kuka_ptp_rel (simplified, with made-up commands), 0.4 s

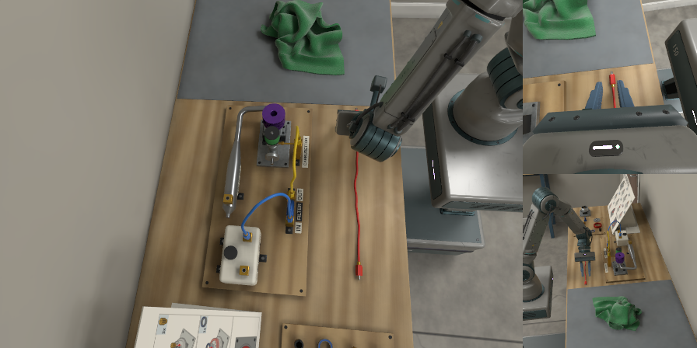R joints -9 22 24 131 -45 66 -22, 374 42 44, -3 -64 -77, -100 4 0, 26. Torso joints 470. Camera 528 467 759, 8 -35 -93, -100 -7 -6

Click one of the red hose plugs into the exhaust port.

PTP_REL {A1 -1.46, A2 1.46, A3 -0.50, A4 0.87, A5 -1.77, A6 1.12, A7 3.15}
